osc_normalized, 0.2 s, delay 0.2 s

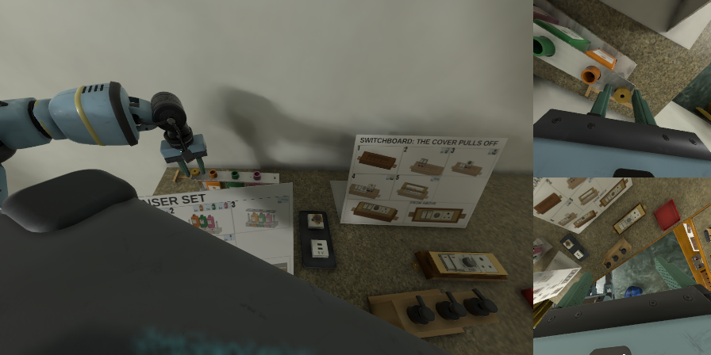R 438 -358 499, 0 0 -100, 0 -100 0, 110. L 396 405 149, -1 0 -100, -67 74 0, 37. Base. Head 25 50. Camera 143 33 582, 58 27 -77, 42 -91 0

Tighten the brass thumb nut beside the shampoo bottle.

[0.000, 0.000, 0.000, 0.000, 0.000, 0.000, -1.00, -0.003, 0.000, 0.002, 0.012, 0.004, 0.556, 0.33, 0.000, 0.000, 0.000, 0.000, 0.000]
